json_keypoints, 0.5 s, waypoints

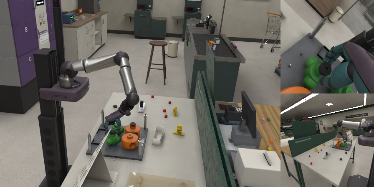R 410 -246 107, 0 0 -100, -98 -18 0, 33, tips 15 23 125, 23 71 125, 7 71 125, -10 41 66, -21 40 59. Base. Camera 724 -1582 964, -11 91 -40, 99 13 4
{"arm": {"points": [410.6, -246.3, 227.3, 436.7, -241.5, 107.3, 384.3, -251.2, 107.4], "thumb": [15.0, 22.9, 124.7], "index": [23.4, 71.3, 125.5], "middle": [6.5, 71.0, 125.4], "ring": [-9.8, 40.6, 66.0], "little": [-21.2, 39.5, 59.1]}, "base": [0.0, 0.0, 0.000]}

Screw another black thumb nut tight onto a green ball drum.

{"arm": {"points": [409.7, -246.3, 227.2, 426.1, -245.2, 107.2, 392.7, -247.9, 107.3], "thumb": [15.2, 31.9, 123.4], "index": [23.4, 65.6, 125.5], "middle": [6.5, 65.5, 125.5], "ring": [-9.9, 40.6, 66.1], "little": [-21.7, 39.5, 58.5]}, "base": [-0.2, -0.1, 0.000]}
